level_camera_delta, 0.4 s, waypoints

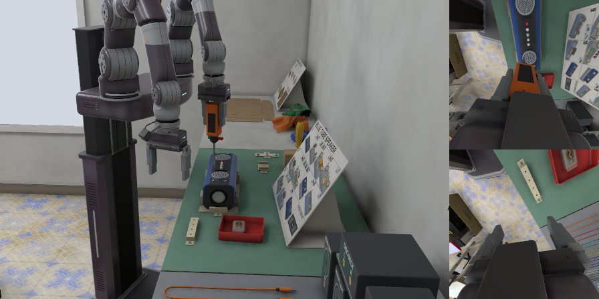R -150 487 1197, 0 100 1, 92 0 -39, 94. L -29 410 1449, 1 100 1, 94 -1 -34, 46. Base. Camera 697, 0 33 94, 100 -1 0

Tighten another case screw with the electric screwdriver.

R500500500500500500500 L506500632501505500490 B500500500
